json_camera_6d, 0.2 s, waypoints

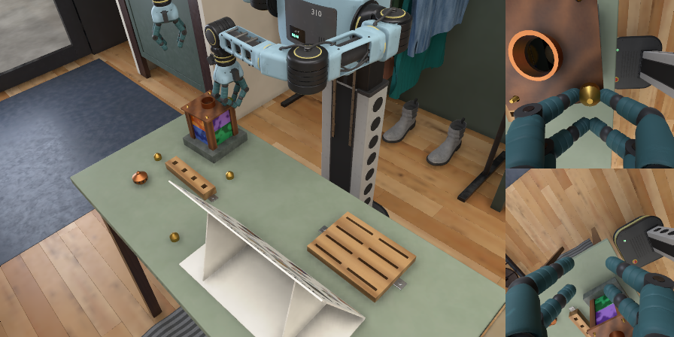R -270 -420 1450, 9 73 67, 98 -20 8, 34, tips 18 -25 132, 19 26 131, -19 25 131, -19 -25 131. L -61 -201 1311, 11 74 66, 77 -48 41, 18, tips 18 17 131, 19 -17 131, -19 -6 127, -19 6 127. Base. Camera 895, -10 -73 -67
{"right": {"position": [-0.270, -0.420, 1.450], "rotation": [-0.199, -0.650, 0.733, 0.975, -0.204, 0.084], "gripper": 0.034, "thumb": [0.018, -0.025, 0.132], "index": [0.019, 0.026, 0.131], "middle": [-0.019, 0.025, 0.131], "ring": [-0.019, -0.025, 0.131]}, "left": {"position": [-0.061, -0.201, 1.311], "rotation": [-0.624, -0.468, 0.626, 0.774, -0.482, 0.411], "gripper": 0.018, "thumb": [0.018, 0.017, 0.131], "index": [0.019, -0.017, 0.131], "middle": [-0.019, -0.006, 0.127], "ring": [-0.019, 0.006, 0.127]}, "base": [0.000, 0.000, 0.000]}

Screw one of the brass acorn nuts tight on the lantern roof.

{"right": {"position": [-0.270, -0.420, 1.450], "rotation": [-0.199, -0.650, 0.733, 0.976, -0.203, 0.084], "gripper": 0.034, "thumb": [0.018, -0.025, 0.132], "index": [0.019, 0.025, 0.131], "middle": [-0.019, 0.025, 0.131], "ring": [-0.019, -0.025, 0.131]}, "left": {"position": [-0.072, -0.198, 1.309], "rotation": [0.025, -0.664, 0.747, 0.995, -0.057, -0.084], "gripper": 0.003, "thumb": [0.018, 0.004, 0.126], "index": [0.019, 0.004, 0.122], "middle": [-0.019, 0.004, 0.122], "ring": [-0.019, -0.003, 0.122]}, "base": [0.000, 0.000, 0.000]}
